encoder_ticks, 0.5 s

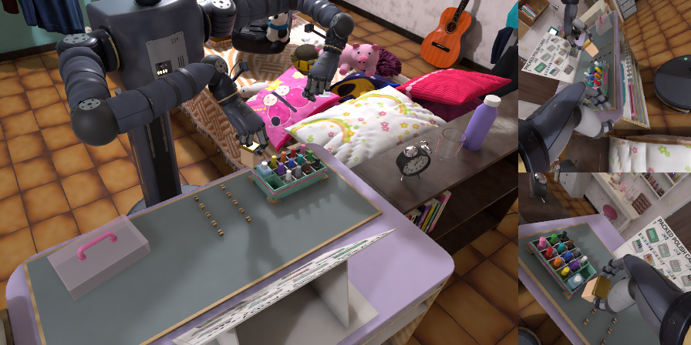R joints 92 22 -89 119 56 -88 86, 467 14 167, 0 0 -100, 98 19 0, 41, tips 15 18 125, 24 74 125, 7 74 125, -10 41 58, -21 40 53. L joints 70 89 -67 112 121 -71 -57, 401 350 161, 0 1 -100, -26 97 1, 24, tips 15 -27 124, 24 -66 125, 6 -66 125, -10 -40 66, -21 -39 60. Torso joints 683. Base. Camera 1075 -532 831, -53 51 -68, 67 74 3
3099,2302,1037,3399,2685,1050,3026,41,15,18,125,24,74,125,7,74,125,-10,41,58,-21,40,53,2841,3062,1285,3320,3421,1243,1400,24,15,-27,124,24,-66,125,6,-66,125,-10,-40,66,-21,-39,60,683,0,0,2048

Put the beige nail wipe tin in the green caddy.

3085,2167,1030,3183,2667,973,3133,26,16,27,123,24,68,124,7,70,124,-10,43,56,-22,41,51,2841,3062,1285,3321,3421,1243,1400,24,15,-27,124,24,-66,125,6,-66,125,-10,-40,66,-21,-39,59,683,0,0,2048
